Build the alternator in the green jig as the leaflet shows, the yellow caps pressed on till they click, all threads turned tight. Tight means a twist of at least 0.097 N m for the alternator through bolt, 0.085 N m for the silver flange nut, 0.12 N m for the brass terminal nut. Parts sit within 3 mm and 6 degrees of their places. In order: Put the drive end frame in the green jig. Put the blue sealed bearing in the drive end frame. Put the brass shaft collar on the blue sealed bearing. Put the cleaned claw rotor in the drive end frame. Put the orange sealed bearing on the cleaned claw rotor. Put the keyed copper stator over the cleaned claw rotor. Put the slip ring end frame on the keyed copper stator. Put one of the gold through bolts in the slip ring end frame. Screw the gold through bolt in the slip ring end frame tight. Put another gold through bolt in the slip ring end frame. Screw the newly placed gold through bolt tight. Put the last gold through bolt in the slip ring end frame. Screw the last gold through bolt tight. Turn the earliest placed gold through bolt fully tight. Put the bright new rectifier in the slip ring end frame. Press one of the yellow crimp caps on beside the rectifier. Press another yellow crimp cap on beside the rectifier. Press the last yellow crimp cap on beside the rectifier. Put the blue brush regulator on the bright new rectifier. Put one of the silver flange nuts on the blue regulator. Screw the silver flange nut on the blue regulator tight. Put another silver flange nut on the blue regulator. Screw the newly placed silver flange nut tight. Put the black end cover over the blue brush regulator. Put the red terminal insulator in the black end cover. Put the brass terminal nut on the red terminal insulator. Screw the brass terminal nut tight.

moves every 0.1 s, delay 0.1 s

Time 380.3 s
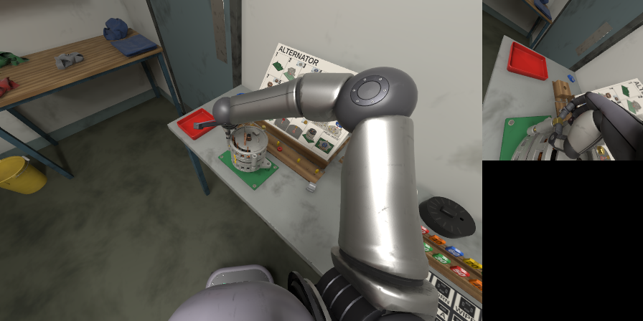C555 R493617362500600500504500600003t515527590i517548592m505536559r492534553e549540301 E494554

R498500498500545500500m500500497r500500498
R498500498500564500500r500500498e448512505
R498500498500572500500
R498500498501574500500t502512494i502487491m500500498r500501498
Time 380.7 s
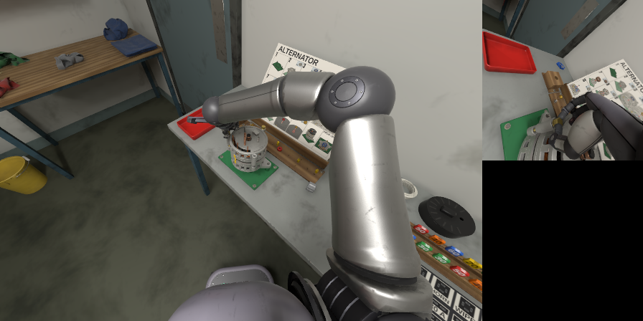C555 R493617362500600500540500592003t514526590i516547592m505536556r491534550e540540302 E494554

R498500498501567500500t502509496i501490494
R498500499501529500500t501503499i501496498m500500499r500499500e479516503
R498500500500486500500t500499500i500501500m500500501r500499501
R499500500500450500500t500497500i500502500
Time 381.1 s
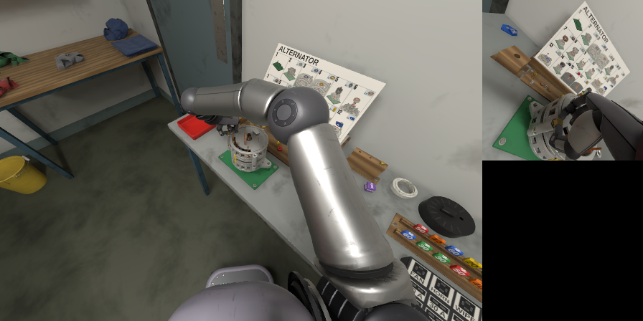C555 R493617362500600500590500544003t513526590i516547593m505536554r491534549e526548303 E494554

R499499500500434500500t500496500i500504500e549473495
R500499498500429500500t500495500i500504500
R499499498500431500500i499506499m500500504r500500503
R499499498500450500500t501499500m500500505r500500504e543496497
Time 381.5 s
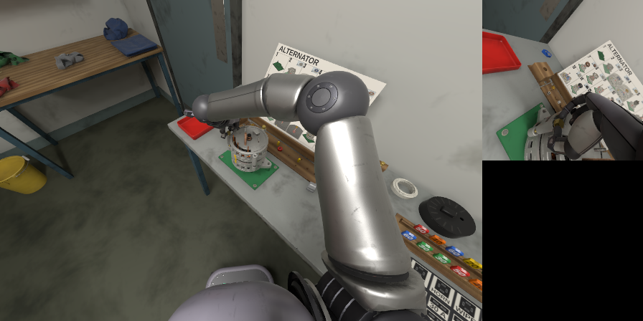C555 R493617363500600500548500588009t513522590i516551593m505536555r491534550e539541302 E494554

R499499498500472500500t501503500m500500505r500500504
Rt501504500m500500504r500500503
R498499499500497500500r500500502
hold
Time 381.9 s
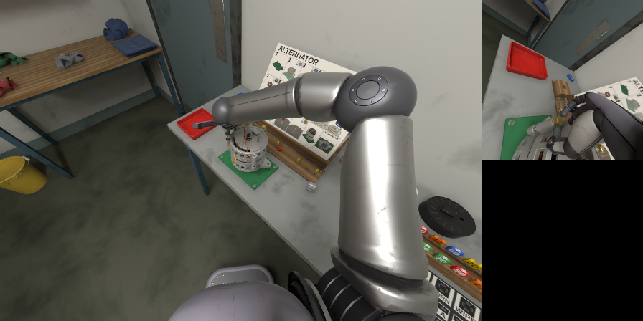C555 R493617362500600500505500600011t514522591i515555592m505536561r491533554e549540301 E494554

hold
hold
R499499500500494500500
R499499500500489500500t500503500i500496500
R499499500500489500500t500504500i500495500
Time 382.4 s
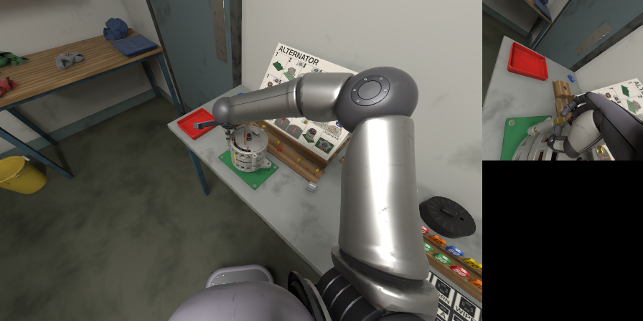C555 R493617362500600500504500600009t514524590i515555592m505536562r491534555e550540301 E494554

Ri500495500
Rt500498500i500495500
Ri501495500
hold
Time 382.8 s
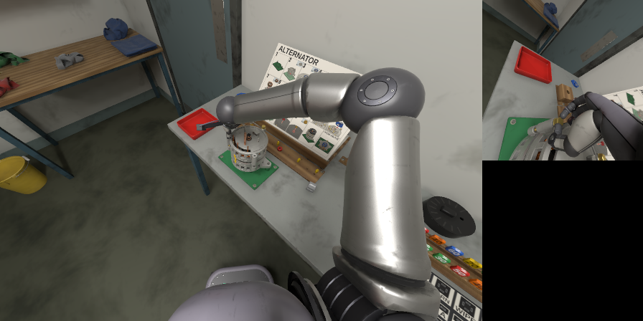C555 R493617362500600500494500600004t514526591i515550592m505536562r491534555e552540301 E494554

R499500499t501504498i501496497
Rt501510496i501493495m500500498r500500498
R499500498500504500500t501514494i502490492m500500497
R499499498500524500500t501512495r500500497
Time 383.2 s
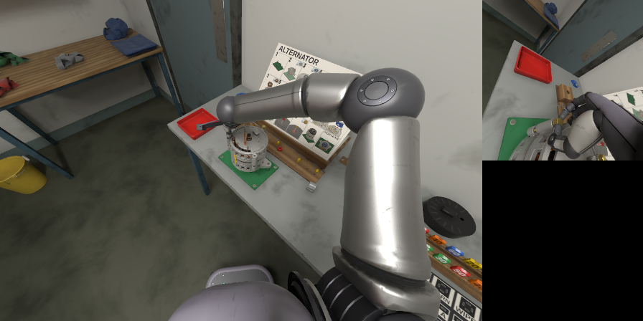C555 R493617362500600500494500600003t515526590i516547591m505536562r491534555e552540301 E494554

R500499499500548500500t502513495i503488493m500500497
R500499499500568500500m500500497r500500498e445508505
R499499499500577500500r500500498
R499500499501579500500t502513494m500500497r500500498
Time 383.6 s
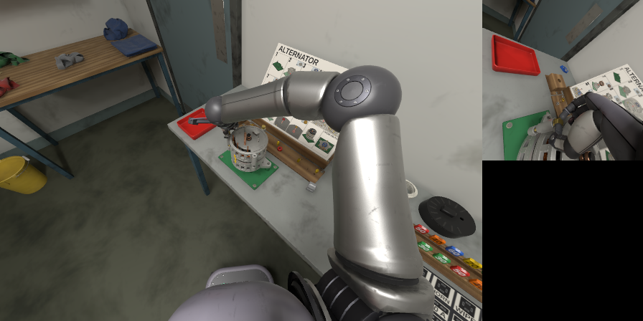C555 R493617363500600500534500594003t514526590i515547592m505536558r491534552e542540302 E494554

R498500499501572500500t501510495i502491494m500500498e445537506
R498500499500532499500t501504498i501497498m500500501r500500501
R498500500500487500500t501499500i500501500
R499500500500450500500t501497500i500502500e537475496
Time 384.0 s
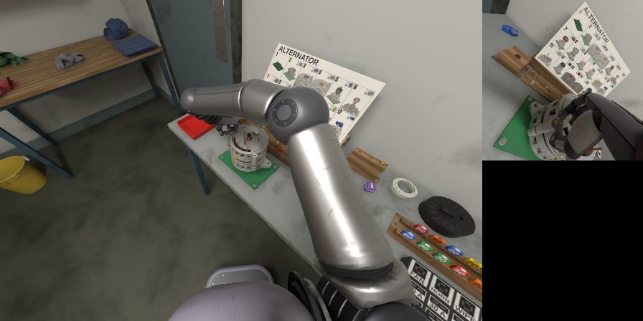C555 R493617362500600500590500544003t513527590i515548592m505536555r492534550e526549303 E494554

R500499500500433500500t501496501i500503500
R500499499499428500500t500496500i499504500
R499498498500430500500t500501500i500495500m500500505r500500504e558487496
R499499498500449500500t500501500i500495500
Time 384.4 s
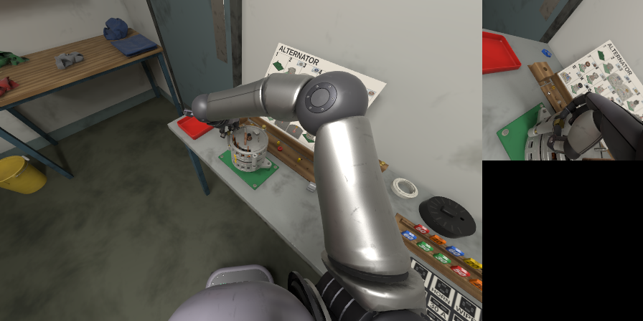C555 R493617363500600500548500588008t514523591i515551592m505536557r491534551e538541302 E494554

Rt500501500i501494500
Rt500501500i500499499
Rt501506498i501494496m500501500r500500499
Rt501511495i502490493m500500498r500500498
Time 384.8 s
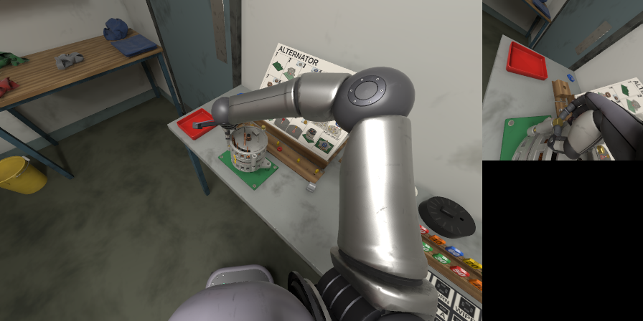C555 R493617362500600500505500600006t514524591i515548593m505536562r491534555e549540301 E494554

R500499498500504500500t502513494i503488492m500500497
R500499498500523500500r500500498
R500499498500545500500t501512495i503486492m500500497r500500498
R499499498500562500500r500500498e449510504
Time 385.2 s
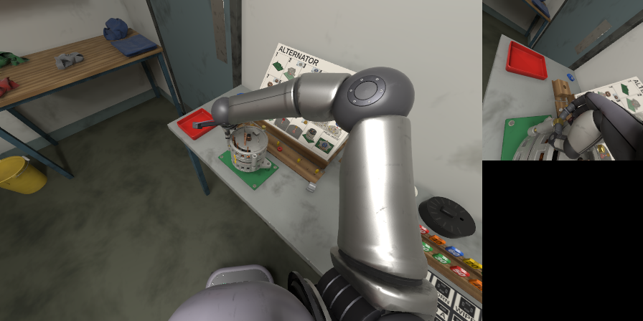C555 R493617362500600500511500599003t515526590i515547592m505536559r491534553e548540301 E494554

R499499499501570500500m500500497r500500498
R499499499501572500500t501512494r500500498e446531506
R498499498501565500500t501510495i502490493
R498500499500528500500t501504499i501497498m500500501r500500501
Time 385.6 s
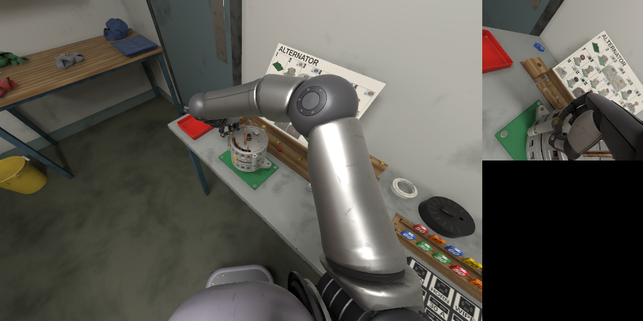C555 R493617362500600500574500568003t514526591i515547593m506536556r491534551e531544303 E494554

R498500500500484500500t501499500i500501500e511492499
R499499501500449500500t501497500i497502500
R500499500500432500500t501496500i498503500e552472495
R500499499500428500500t500495500i499505500
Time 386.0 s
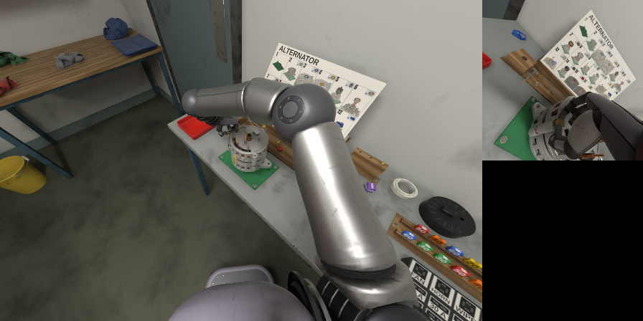C555 R493617362500600500578500562005t514525591i516548593m505536557r491534551e530545303 E494554

R499499498500430500500t500501500i500497499m500500505r500500504
R499499498500450500500t500501500i501494499e543495497
R499498498500472500500t500501500i501494499
Rt500500499i500499499
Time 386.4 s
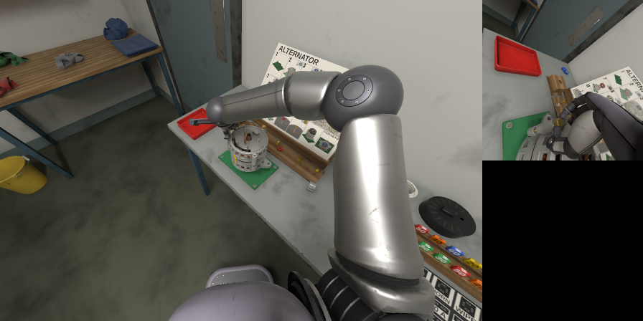C555 R493617363500600500514500599007t514523591i515548592m506536561r491533554e546539301 E494554

R498499498500497500500t500505498i501495496m500500499r500500499
Rt501510496i502491494m500500497r500500497
Rt501513495i502488492
Ri502488492m500500497
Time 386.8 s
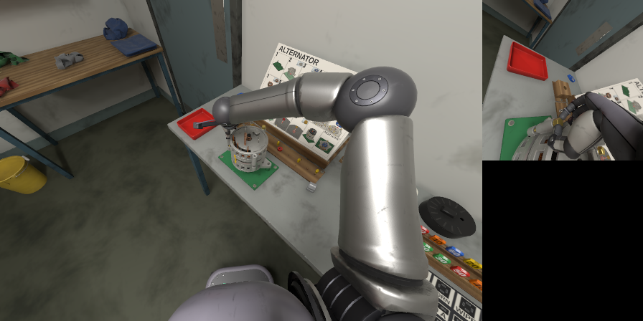C555 R493617362500600500505500600004t514525589i516547592m506536561r491534554e549540301 E494554

R498499498500504500500t501511495i502486492m500500497r500500498
R499500499500523500500t501511495r500500498
R499500499500545500500m500500497r500500498
R500500498500563500500i503486491r500500498e449511505
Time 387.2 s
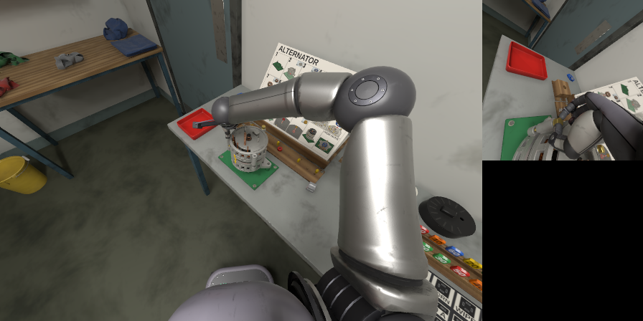C555 R493617362500600500510500599003t515526590i515547592m506536557r491534551e548539301 E494554

R499500498500570500500
R499500499500573500500m500500498r500501498
R498500499500566500500t501509496i502489493e450535505
R498500499501528499500t501503499i501496498m500501500r500499500
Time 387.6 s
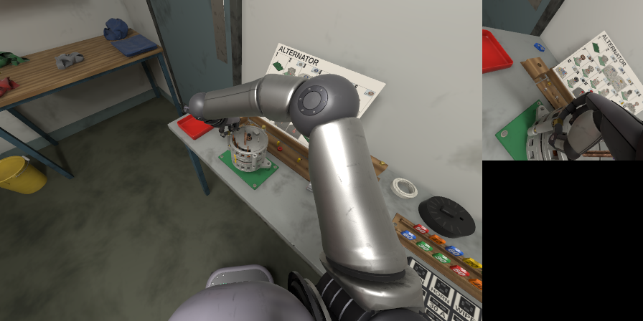C555 R493617362500600499573501568003t514526590i516547592m506536555r491534549e531544303 E494554

R498500500501484500500t500499500i499501500m500500501r500499501e511492499
R499500500500449500500t501497500i499502500
R500500500500433500500t501496500i499504500e552473495
R500499499500428500500t500495500i499504499
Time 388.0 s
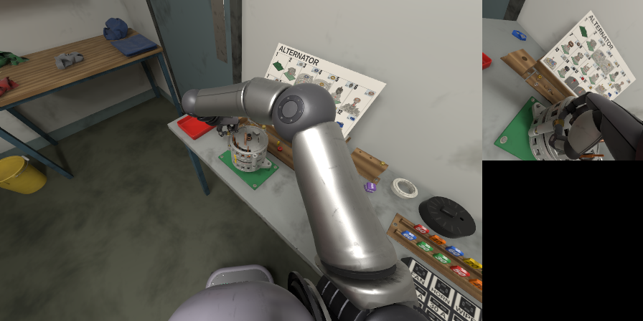C555 R493617362500600500578500562005t514525590i515549593m506537555r491533550e530545303 E494554

R500499498500430500500t500504500i500494499m500500507r500500506
R499499498500449500500t500505500i501494499e543495497
R499499498t500504500
Rt500500499
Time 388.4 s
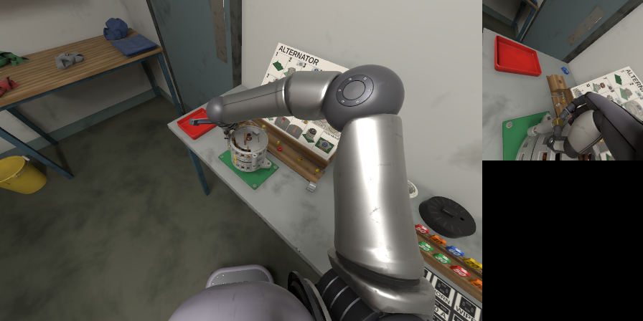C555 R493617362500600500514500599005t514525590i515548593m506536560r492533554e546539301 E494554

R498499498500497500500t500504497i501493495m500500499r500501499
Rt501509495i502488492m500500497r500500497
R499499498500504500500t502511495i503487491
R499499498500523500500t501511495i503486491m500500497r500500498
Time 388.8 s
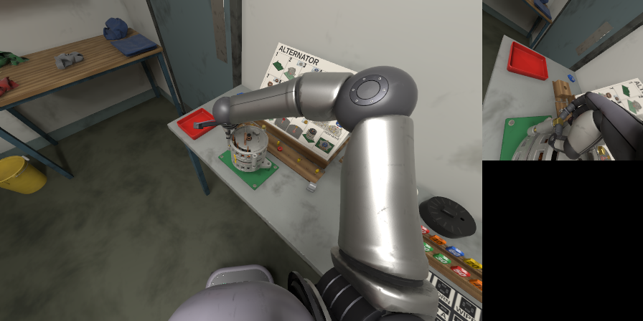C555 R493617362500600500504500600003t514526589i515547592m506536560r491534554e549539301 E494554

R499499498500545500500m500500497r500500498
R499499499500563500500r500500498e449511505
R498499499501571500500t501510496i503487492m500500497r500500498
R498499499501573500500t501511495i503486491r500500498
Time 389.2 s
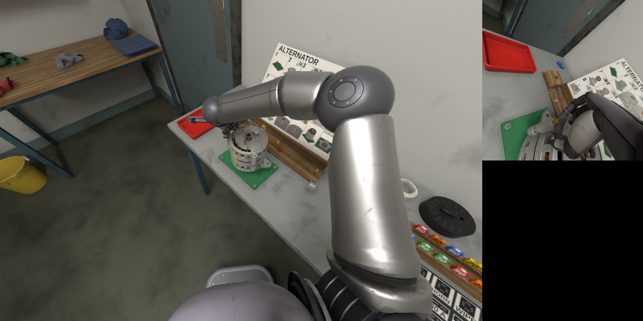C555 R493617362500600499540501591003t514526590i515547592m506536557r491534551e540540302 E494554

R498499499501566500500t501509496i502489493e451535506
R498500500500528500500t501503499i501496498m500500501r500500501
R498500501500485500500t500499500i499501500
R499500500500449500500t501497500i498503500e536474496
